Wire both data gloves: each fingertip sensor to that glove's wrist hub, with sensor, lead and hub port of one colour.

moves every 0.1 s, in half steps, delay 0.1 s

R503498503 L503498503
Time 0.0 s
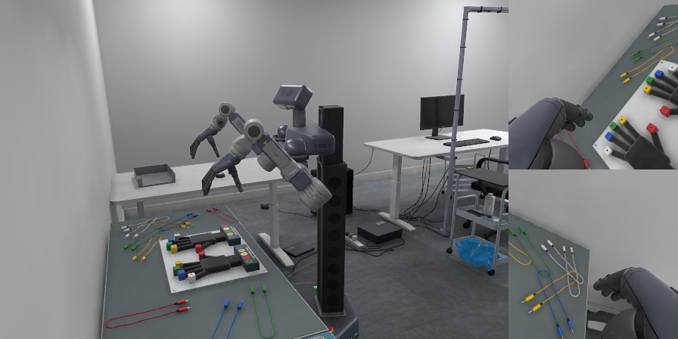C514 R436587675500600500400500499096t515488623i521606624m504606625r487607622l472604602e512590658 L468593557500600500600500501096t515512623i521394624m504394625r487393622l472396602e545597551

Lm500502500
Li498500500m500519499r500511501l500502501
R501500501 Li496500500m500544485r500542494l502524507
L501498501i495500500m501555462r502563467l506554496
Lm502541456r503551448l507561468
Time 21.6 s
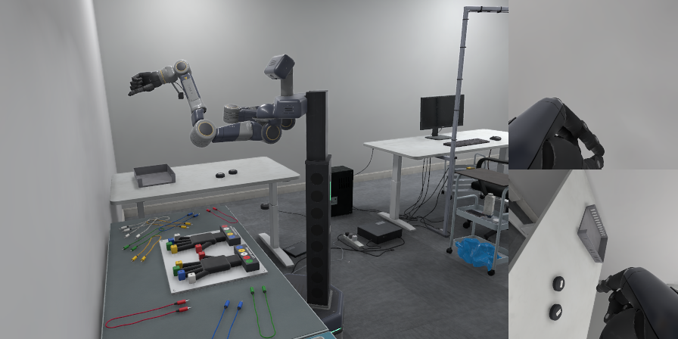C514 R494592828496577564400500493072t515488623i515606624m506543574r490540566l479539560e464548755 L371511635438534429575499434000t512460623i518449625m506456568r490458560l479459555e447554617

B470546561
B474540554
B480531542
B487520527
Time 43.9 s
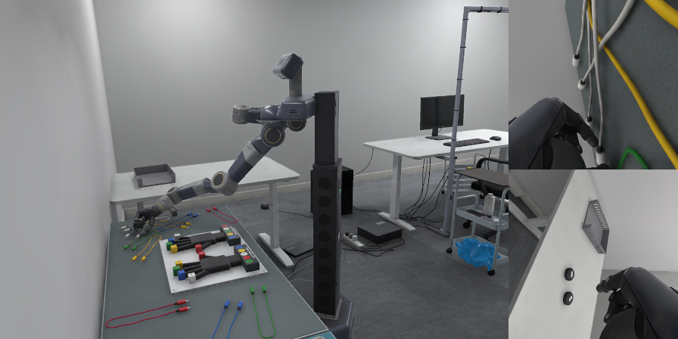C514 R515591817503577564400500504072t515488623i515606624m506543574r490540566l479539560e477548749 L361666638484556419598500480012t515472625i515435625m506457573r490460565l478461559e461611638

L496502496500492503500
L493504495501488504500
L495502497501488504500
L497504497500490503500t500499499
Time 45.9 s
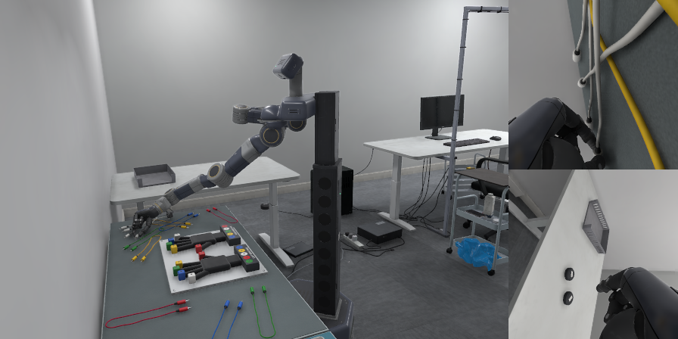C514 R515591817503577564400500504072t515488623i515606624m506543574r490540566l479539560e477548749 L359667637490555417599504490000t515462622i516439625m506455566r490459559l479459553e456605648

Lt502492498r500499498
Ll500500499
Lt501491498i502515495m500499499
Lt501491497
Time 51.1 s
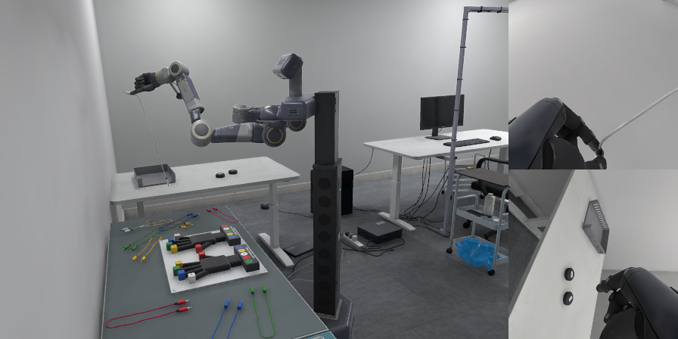C514 R515591817503577564400500504072t515488623i515606624m506543574r490540566l479539560e477548749 L362511667415534461542500409000t515463623i516441625m507455564r490457557l478458552e441554628

hold
hold
hold
hold
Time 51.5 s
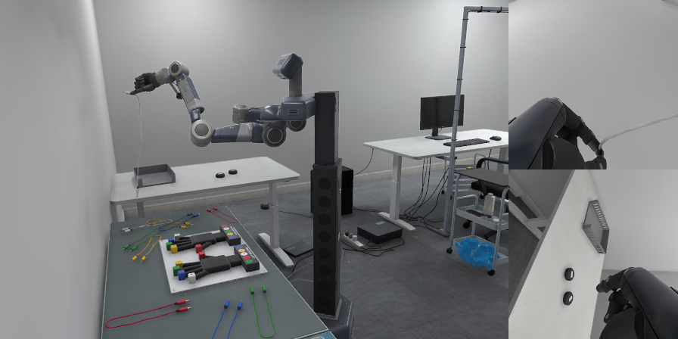C514 R515591817503577564400500504072t515488623i515606624m506543574r490540566l479539560e477548749 L362511667415534461542500409000t515463623i516441625m507455564r490457557l478458552e441554628

hold
hold
hold
hold
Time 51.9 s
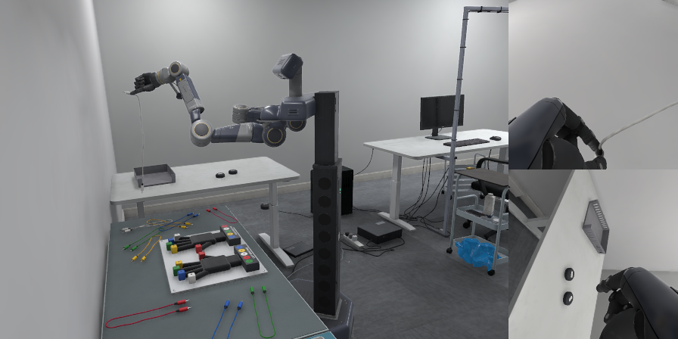C514 R515591817503577564400500504072t515488623i515606624m506543574r490540566l479539560e477548749 L362511667415534461542500409000t515463623i516441625m507455564r490457557l478458552e441554628

hold
hold
hold
Lt500494498
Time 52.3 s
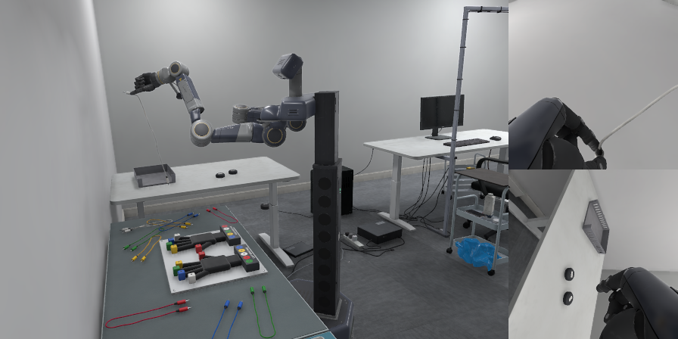C514 R515591817503577564400500504072t515488623i515606624m506543574r490540566l479539560e477548749 L362511667415534461542500409000t515463623i516441625m507455564r490457557l478458552e441554628

hold
hold
hold
hold
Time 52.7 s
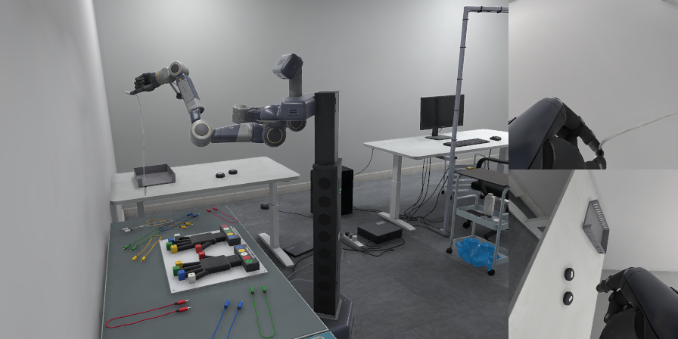C514 R515591817503577564400500504072t515488623i515606624m506543574r490540566l479539560e477548749 L362511667415534461542500409000t514463623i516441625m507455564r490457557l478458552e441554628

hold
hold
hold
hold
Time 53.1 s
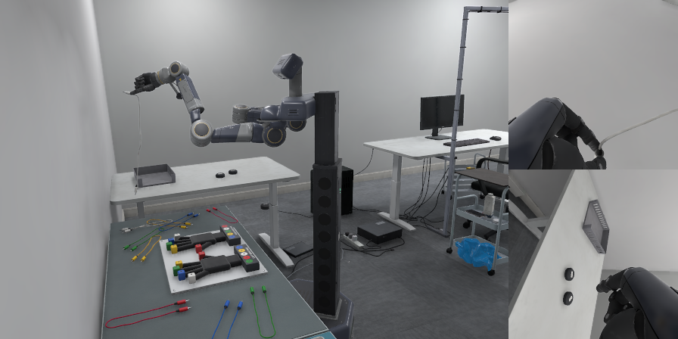C514 R515591817503577564400500504072t515488623i515606624m506543574r490540566l479539560e477548749 L362511667415534461542500409000t514463623i516441625m507455564r490457557l478458552e441554628

hold
hold
hold
hold
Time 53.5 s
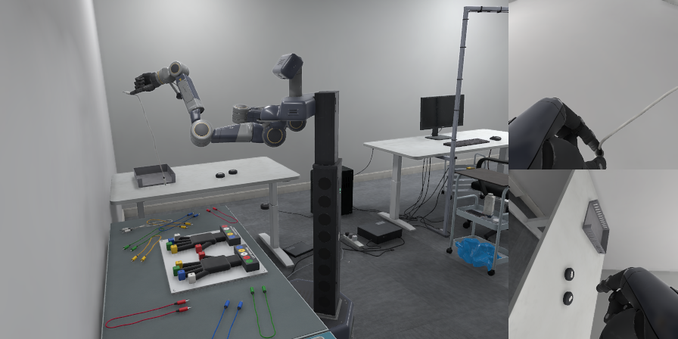C514 R515591817503577564400500504072t515488623i515606624m506543574r490540566l479539560e477548749 L362511667415534461542500409000t514463623i516441625m507455564r490457557l478458552e441554628

hold
hold
hold
hold
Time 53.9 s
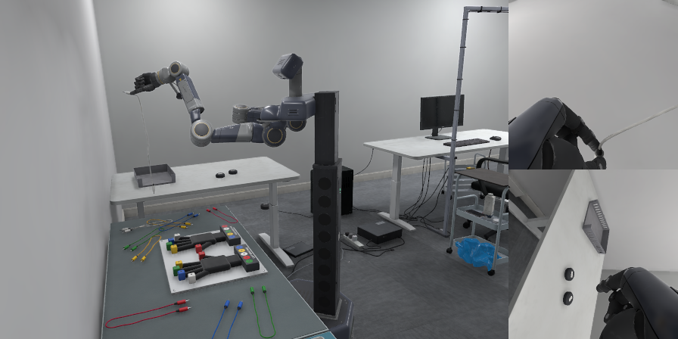C514 R515591817503577564400500504072t515488623i515606624m506543574r490540566l479539560e477548749 L362511667415534461542500409000t514463623i516441625m507455564r490457557l478458552e441554628

B499502504
B495509516
L503498497 B489518533
B484526548
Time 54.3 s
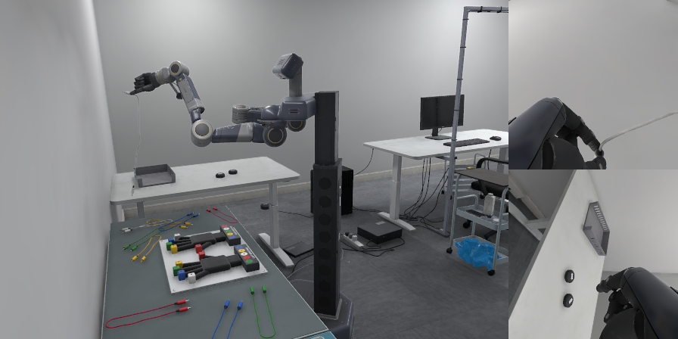C514 R513592816501577564400500502072t515488623i515606624m506543574r490540566l479539560e476548746 L363511663415534459544500410000t514463623i516441625m507455564r490457557l478458552e443554624

B480531559
B478533564
B479533563
B481530557
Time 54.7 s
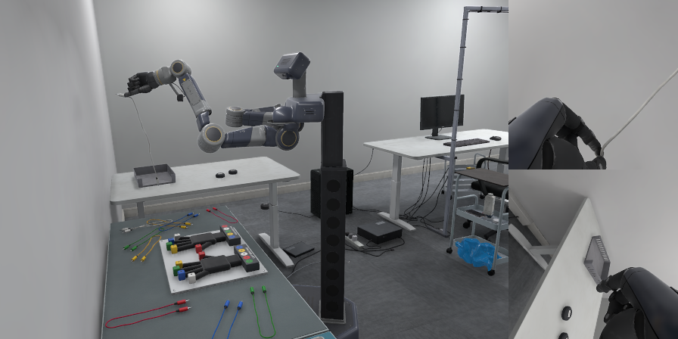C514 R495591790490577564401500485072t515488623i515606624m506543574r490540566l479539560e471548717 L373512613424535445558500419000t514463623i516441625m507455564r490457557l478458552e459554591

B484525547
B489517534
B495508517
B499505510
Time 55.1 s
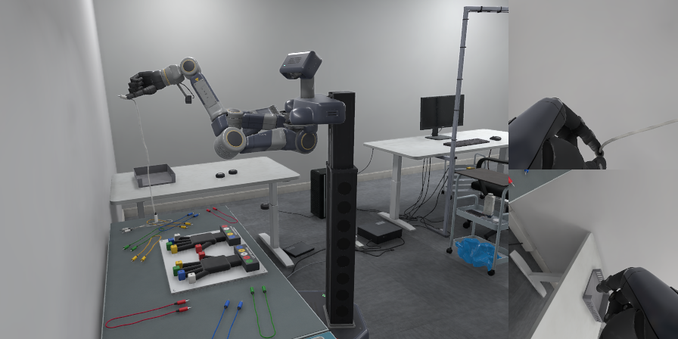C514 R483590768481576562404500470072t515488623i515606624m506543574r490540566l479539560e470548692 L389511575432535435569500428000t514463623i516441625m507455564r490457557l478458552e476553566

B499511518
B496521535
B494530550
B492536561
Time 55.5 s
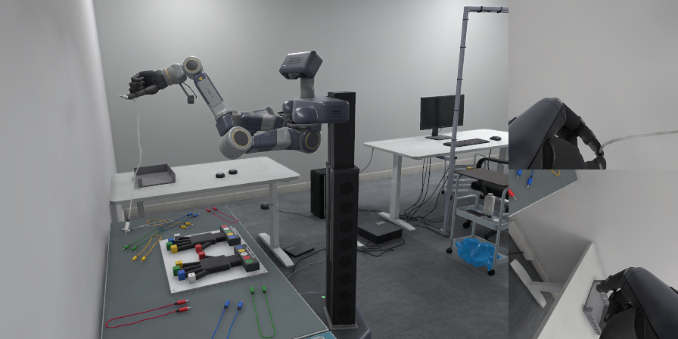C514 R476592761478577559407500464072t515488623i515606624m506543574r490540566l479539560e469548681 L394511564437534430574499433000t514463623i516441625m507455564r490457557l478458552e483553556

Lt500493498 B491539565
B491538564
B493534557
B494527547
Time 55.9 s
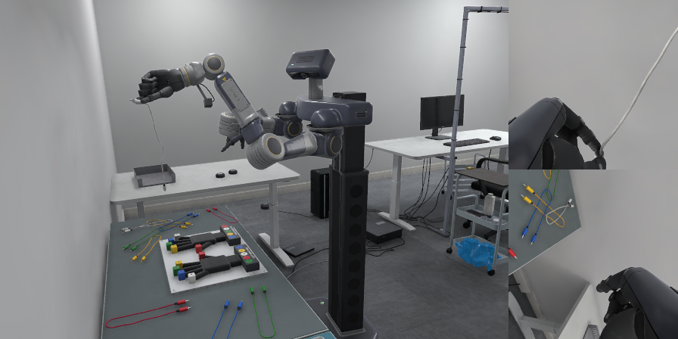C514 R465590727467576556414500449072t515488623i515606624m506543574r490540566l479539560e470548646 L418512517450535421584500446000t514463623i516441625m507455564r490457557l478458552e508554526

B496519533
B498509517
hold
hold
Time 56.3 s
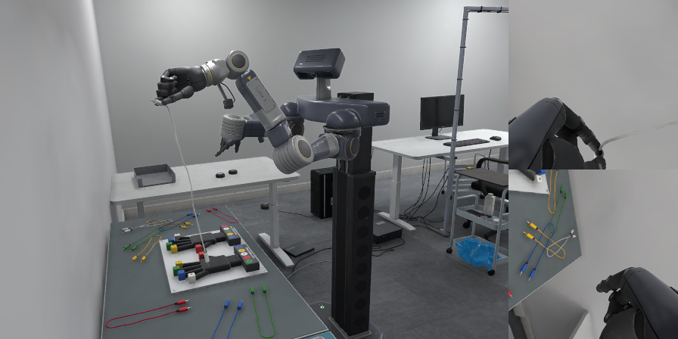C514 R459591703460576551421500438072t515488623i515606624m506543574r490540566l479539560e473548628 L440512489460535415591500458000t514463623i516441625m507455564r490457557l478458552e524553512

hold
hold
hold
hold
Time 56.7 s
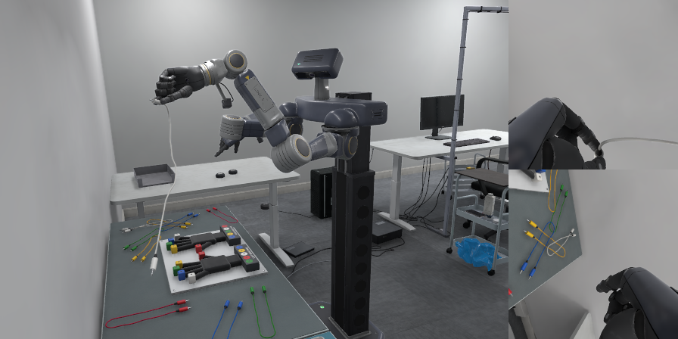C514 R458591705461577550421500438072t515488623i515606624m506543574r490540566l479539560e473548628 L438511492460534415591500458000t514463623i516441625m507455564r490457557l478458552e524554513

hold
hold
hold
L503498503
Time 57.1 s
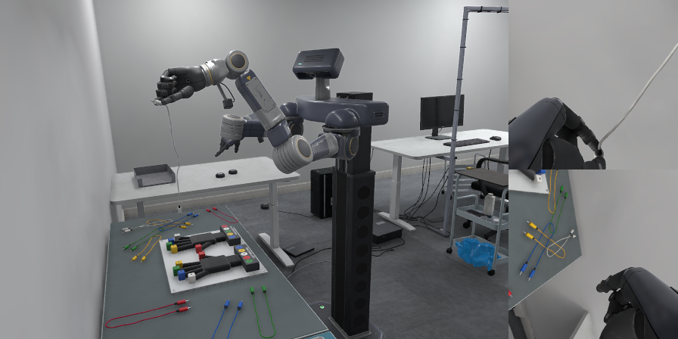C514 R458591704461577551421500438072t515488623i515606624m506543574r490540566l479539560e474548628 L439511490460534415591500458000t514463623i516441625m507455564r490457557l478458552e524554512

hold
L505502490500498500500
L507508469500494500500t502494498i501505498
L510518448500490500500
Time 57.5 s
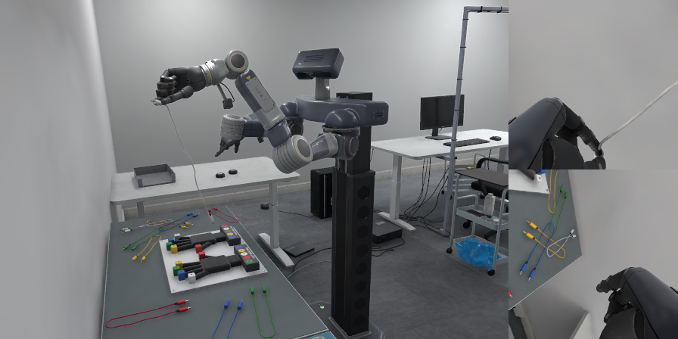C514 R458591704461577551421500438072t515488623i515606624m506543574r490540566l479539560e474548628 L439512490461534415591500458000t514463623i516441625m507455564r490457557l478458552e524554512

L513526427500486500500
L515530412504482499500
L516536407511478498500
L515544412517476495500
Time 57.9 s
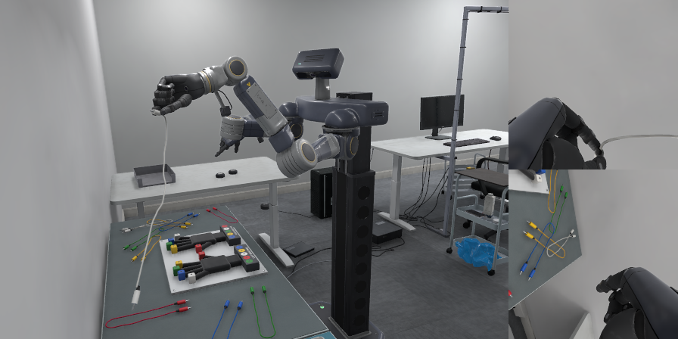C514 R458591704461577551421500438072t515488623i515606624m506543574r490540566l479539560e474548628 L441516477468535412594500466000t515463623i516441625m507455564r490457557l478458552e527556510

L511554423522476494500t501493498i501507498
L507564442524474497500t501492498i501509498
L504572462526474499500t501490497i501510497m500500499r499500499l501500499
L501572483524476497500t501492498i501509498
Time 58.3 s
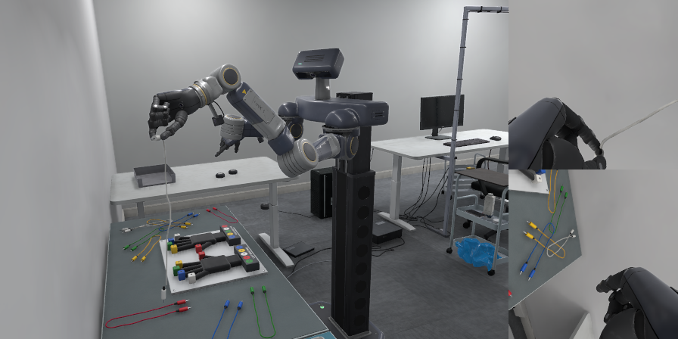C514 R458591704461577551421500438072t515488623i515606624m506543574r490540566l479539560e474548628 L444528458486549414599500484000t515463623i516441625m507455564r490457557l478458552e527556510

L499564499523478498500t501494498i501506498
L500554508521480500500m500500501
L501552513520482501500l500500501
L499548517518482502500r500500501
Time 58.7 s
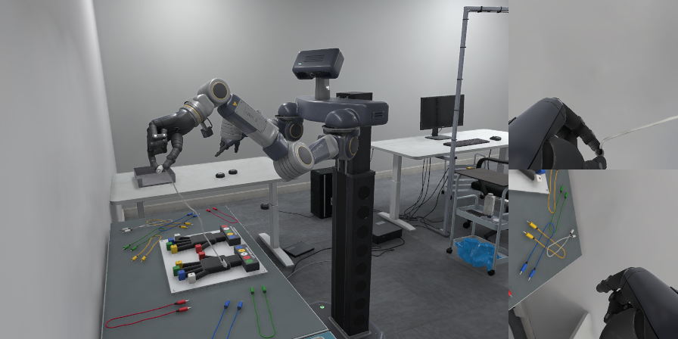C514 R458591704461577551421500438072t515488623i515606624m506543574r490540566l479539560e474548628 L444544454501564423600500502000t515463624i516441625m507455563r489457556l478458551e525559512

L497546521521482503500
L497544524521484503500
L499542525520482504500e491510508
L497542530521482505500e493510507
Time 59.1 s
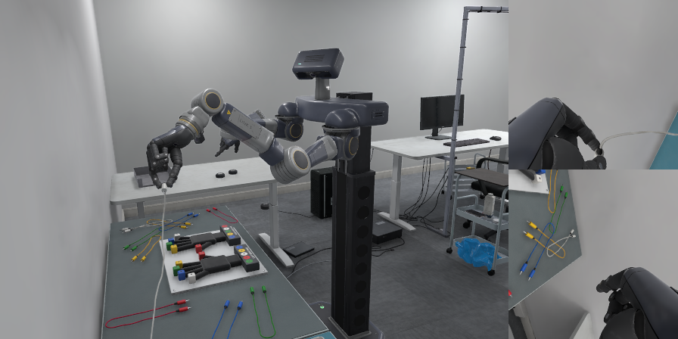C514 R458591704461577551421500438072t515488623i515606624m506543574r490540566l479539560e473548628 L444557459511577437599500517000t515463623i516441625m507455564r490457557l478458552e522562514

L497546535524480506500
L498548540525478507500
L498546542525476510500
L499548544526476511500
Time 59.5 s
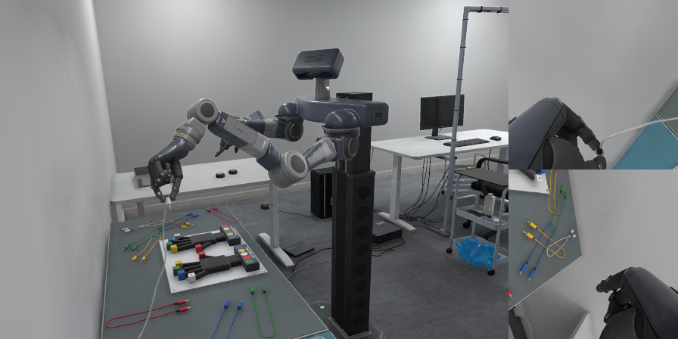C514 R458591704461577551421500438072t515488623i515606624m506543574r490540566l479539560e474548628 L443567465516586451595500530000t515463623i516441625m507455564r490457557l478458552e521566515

L499546544528476513500
L499546547528476513500
L499546549526478514500
L500548548525478516500
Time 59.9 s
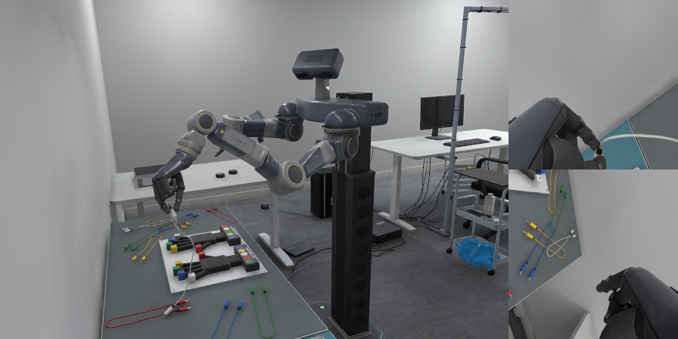C514 R458591704461577551421500438072t515488623i515606624m506543574r490540566l479539560e474548628 L442579477514596476587500550000t515463623i516441625m507455564r490457557l478458552e520574518

L500548548523476517500
L501548550523476520500
L501548552523476520500
L501550552523476520500t500494498
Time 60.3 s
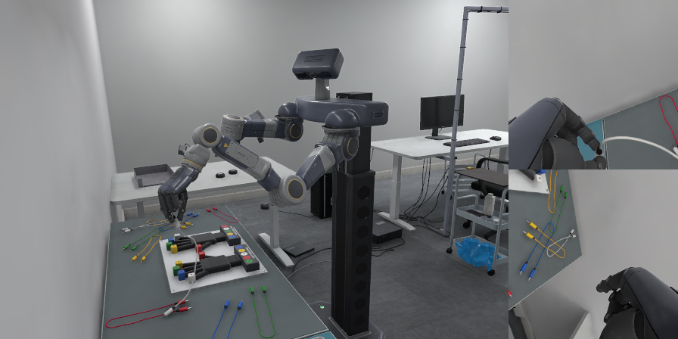C514 R458591704461577551421500438072t515488623i515606624m506543574r490540566l479539560e474548628 L441591489503600495577501564000t515463623i516441625m507455564r490457557l478458552e521586522

L500552554521478521500
L500552557519478521500
L501554561519476521500
L502558565519476524500
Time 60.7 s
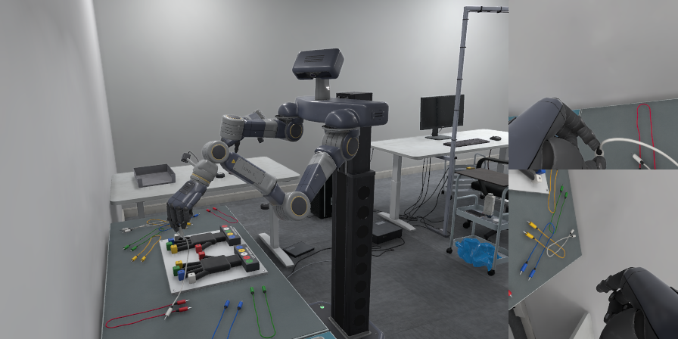C514 R458591704461577551421500438072t515488623i515606624m506543574r490540566l479539560e474548628 L441602501486599510564501577000t514463623i516441625m507455564r490457557l478458552e525601529

L502560568517478525500
L502564571516478524500e544564552
L500570575514478525500e551560554
L499574576511478525500
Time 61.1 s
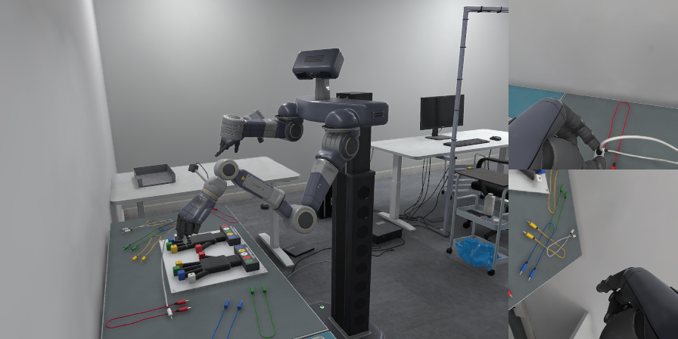C514 R458591704461577551421500438072t515488623i515606624m506543574r490540566l479539560e474548628 L440616516466592519549500587000t514463623i516441625m507455564r490457557l478458552e533616540

L499580571509480522500
L500584557508486517500
L501586534
L501580516
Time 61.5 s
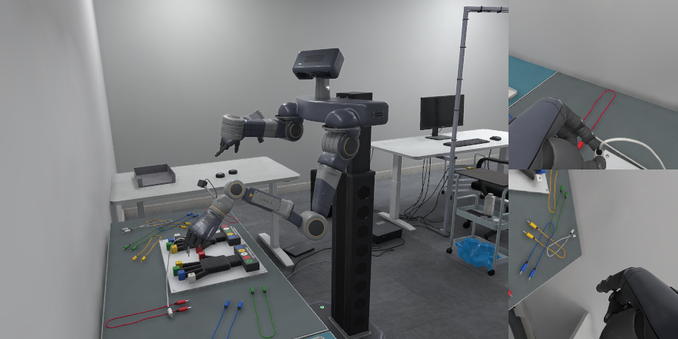C514 R458591704461577551421500438072t515488623i515606624m506543574r490540566l479539560e474548628 L439631530450585519537501593000t514463623i516441625m507455564r490457557l478458552e545627553

L501562504
L503540500
L503516500
hold
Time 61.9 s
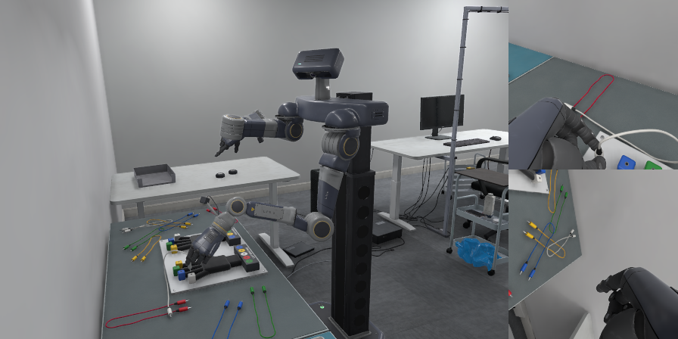C514 R458591704461577551421500438072t515488623i515606624m506543574r490540566l479539560e474548628 L438647533448583520536500593000t514463623i516441625m507455564r490457557l478458552e550630556

hold
hold
hold
L500498497
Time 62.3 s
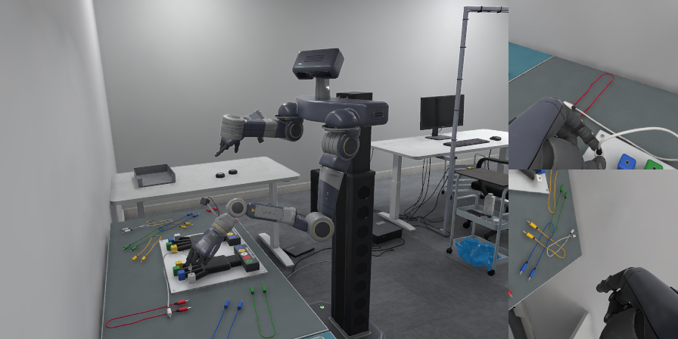C514 R458591704461577551421500438072t515488623i515606624m506543574r490540566l479539560e474548628 L438648533448583519535500593000t514463623i516441625m507455564r490457557l478458552e550630556

hold
L501498499501498501500
hold
hold
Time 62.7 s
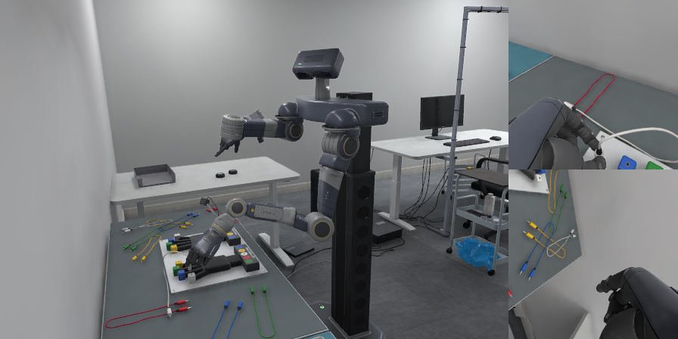C514 R458591704461577551421500438072t515488623i515606624m506543574r490540566l479539560e474548628 L438648533448583520535500594000t514463623i516441625m507455564r490457557l478458552e550630556

L505500503497500503500
L508502503497500505500
L508500503497500505500
L507498502498500504500
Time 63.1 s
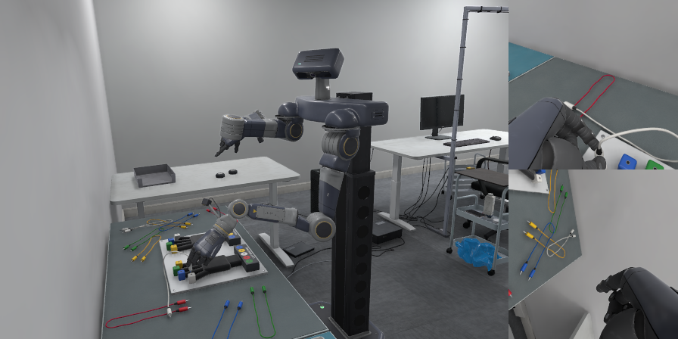C514 R458591704461577551421500438072t515488623i515606624m506543574r490540566l479539560e474548628 L439648533446582518535502594000t514463623i516441625m507455564r490457557l478458552e552630557

hold
hold
hold
L501504499t501491497i501509497r500500499
L501508499i501510497m500500499l500500499
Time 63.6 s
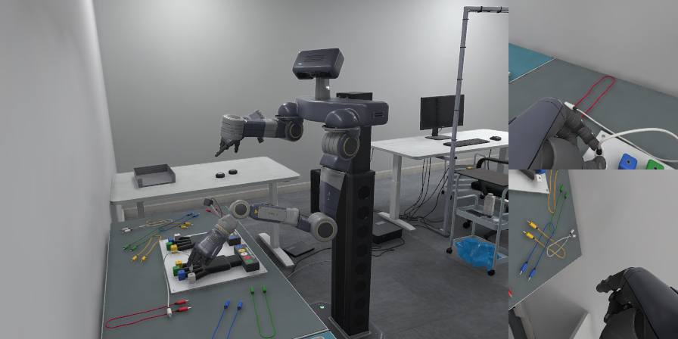C514 R458591704461577551421500438072t515488623i515606624m506543574r490540566l479539560e474548628 L440648533445581518535503594000t514463623i516441625m507455564r490457557l478458552e553631558

L501510499
L503510500t501491497
L503512500
L503514500500500497500t501489497i502511497
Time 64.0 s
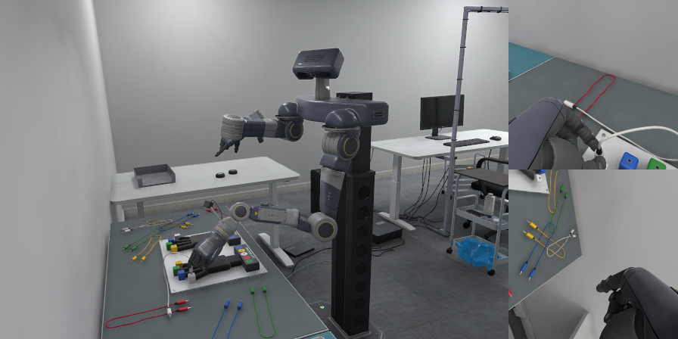C514 R458591704461577551421500438072t515488623i515606624m506543574r490540566l479539560e474548628 L439650533444581518535503594000t515462623i516441625m507455563r490457557l478458551e553631558

L504514502t501487496i502513496r500499499
Lt501485494i503516494
L501506501500500500500t501483493i503518493
L500496500t501481492i503520492
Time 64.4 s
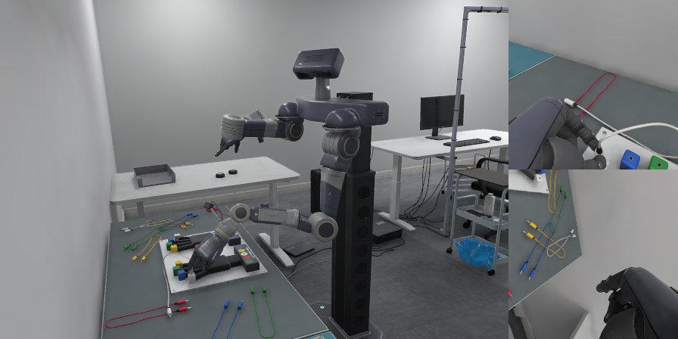C514 R458591704461577550421500438072t515488623i515606624m506543574r490540566l479539560e474548628 L440651533445582518535503594000t515462623i516441626m507455563r490457556l478458551e553631558

L501496501t502479491i504522491
Lt502482493i504519493
Lt501489496i502512496m500500499
Lt501492497i502510497
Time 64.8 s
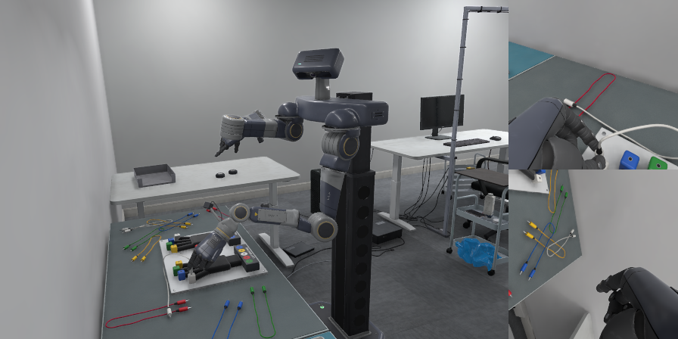C514 R458591704461577551421500438072t515488623i515606624m506543574r490540566l479539560e474548628 L439651533445582518535503594000t514462623i516441625m507455563r490457556l478458551e553631558

hold
hold
Li501509497
Lt500496499i500504499
Lt500501500i500499500
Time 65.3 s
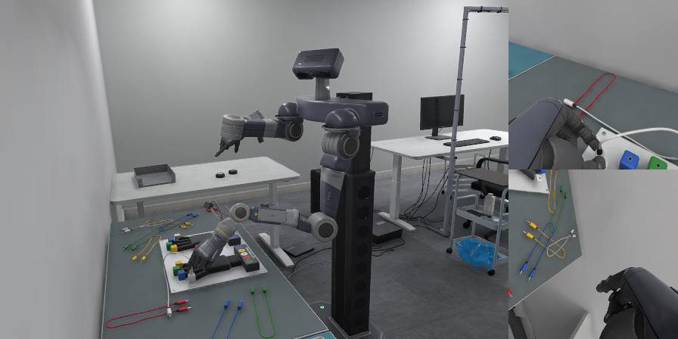C514 R458591704461577551421500438072t515488623i515606624m506543574r490540566l479539560e474548628 L439651533445582518535503594000t514463623i516441626m507455562r490457556l478458551e553631558

L501498501499500499500t500502500i500498500
L500494500500500494500t500503500i500497500
L497490500500500492500
L496488501499500490500i500499500
L499490501499500490500
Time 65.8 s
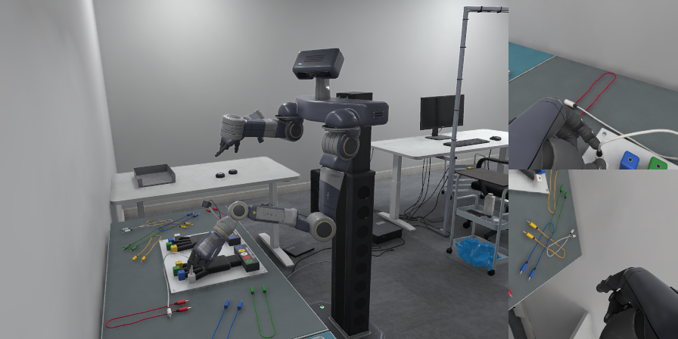C514 R458591704461577551421500438072t515488623i515606624m506543574r490540566l479539560e474548628 L439650533448583518535502594004t514466623i516438626m507455562r490457556l478458551e551630557

L500494500m500501505r500502503l501502502
L500500500t501502501i499500500m500501508r500501503l501502503
Lm499501508r500502506l501502506
Lr500501503
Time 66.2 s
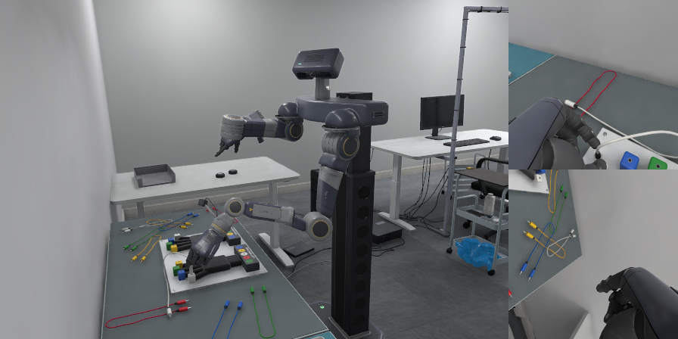C514 R458591704461577551421500438072t515488623i515606624m506543574r490540566l479539560e474548628 L439649533452586517535501594005t514466624i516438626m507456567r490458558l478460553e549629556

Lm499499503
Lm500500502r500500502l500500502
Lm500500502
L504498499m500500502r500500502l501500502
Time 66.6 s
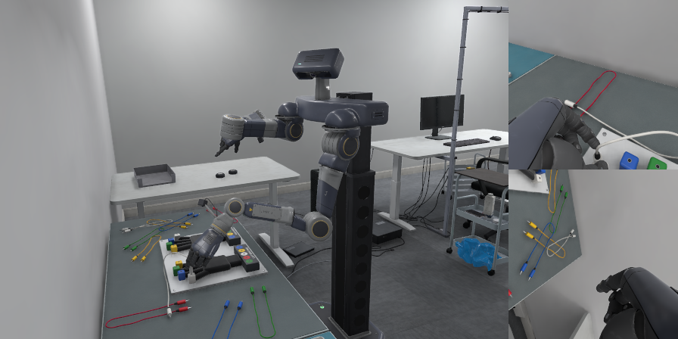C514 R458591704461577551421500438072t515488623i515606624m506543574r490540566l479539560e474548628 L438649533452586517535501594006t514468624i515437626m506456572r490459562l478461558e548629556

Lm500500502r500500502
L504500499r500500502
hold
Lr500501501
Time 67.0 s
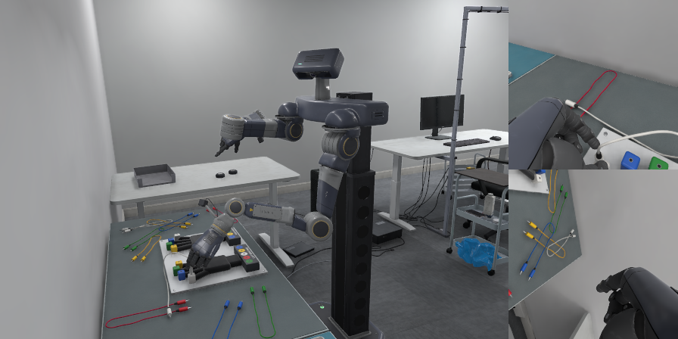C514 R458591704461577551421500438072t515488623i515606624m506543574r490540566l479539560e474548628 L439649533452586517535501594006t514468624i515437626m506457574r490459565l479461559e549629556

Lr500501501
hold
L501498501
L500498503
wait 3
Lt501495500i501507500
L501498499
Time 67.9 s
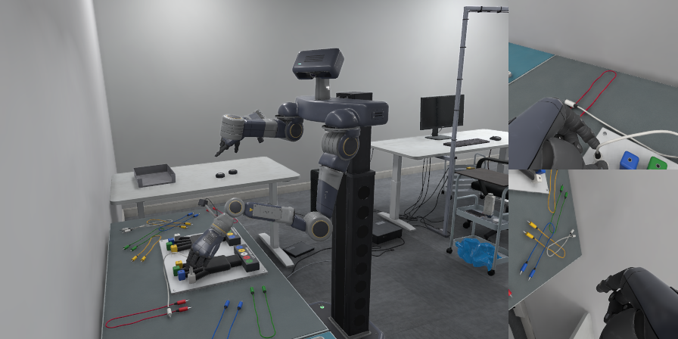C514 R458591704461577551421500438072t515488623i515606624m506543574r490540566l479539560e474548628 L439649533452586517535501594006t514468624i515437626m506457574r490460566l479461559e549629556

Lt501495500i501507500
Lt500495500i501507499
Lt500494498i501508497m500500499
Lt500493497i501508497m500500497r500500497l500500498
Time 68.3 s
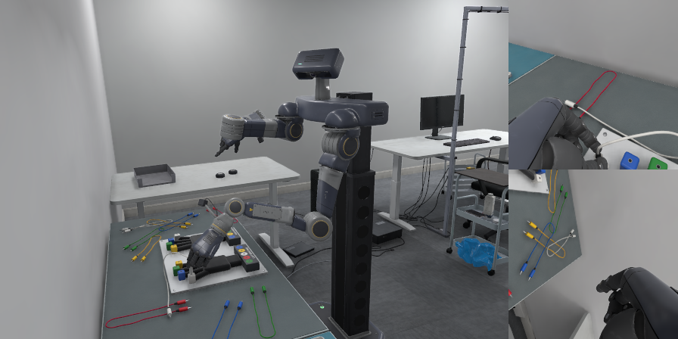C514 R458591704461577551421500438072t515488623i515606624m506543574r490540566l479539560e474548628 L439649533452586517535501594000t515464625i516444627m506457574r490460566l479461559e549629556

L503500500t500490497i501509497
Lt501489497i502510497m500500497r500500497l501500497
Lt501488497i502511497m500500497r500500497
Li502512496m500500497l501499497
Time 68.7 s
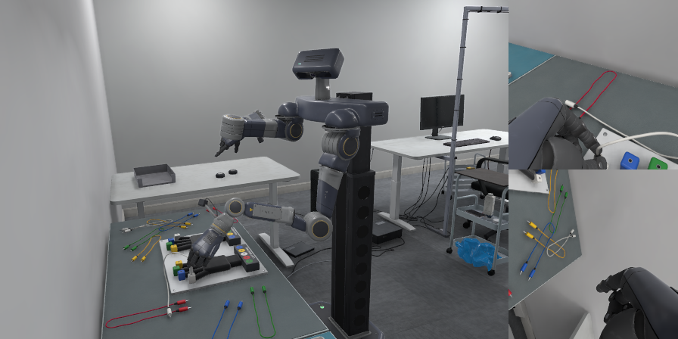C514 R458591704461577551421500438072t515488623i515606624m506543574r490540566l479539560e474548628 L439649533452586517535501594000t515463625i516445626m506456571r490460563l479461557e549629556

L503502500t501488496m500500497r500500497
L503508500501500499500
L503514500t502487495i502513495m500500497r500499497l500500498
L506520500t502485494i503515494m500500497l500500498
